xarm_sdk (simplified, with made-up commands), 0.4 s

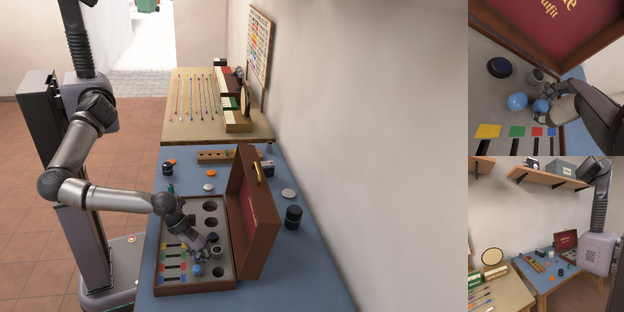R 283 -582 60, -4 0 -100, 72 -69 -3, 25, tips 12 20 104, 20 57 105, 5 58 105, -8 36 47. Base. Camera 153 -1141 803, 32 77 -56, 93 -36 4
arm.set_servo_cartesian([282.5, -582.0, 59.7, -178.2, 1.5, 46.1])
arm.set_gripper_position(260)
arm.move_thumb(12.5, 20.3, 104.3)
arm.move_index(20.2, 57.4, 105.4)
arm.move_middle(5.2, 57.6, 104.7)
arm.move_ring(-8.3, 35.9, 46.7)
base.move(0.0, 0.0, 0.0)

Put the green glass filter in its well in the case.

arm.set_servo_cartesian([283.3, -582.2, 60.0, -178.2, 1.5, 46.1])
arm.set_gripper_position(345)
arm.move_thumb(12.6, 17.5, 104.3)
arm.move_index(20.2, 62.7, 105.4)
arm.move_middle(5.2, 62.0, 104.7)
arm.move_ring(-8.3, 34.3, 52.4)
base.move(0.1, -0.1, 0.0)
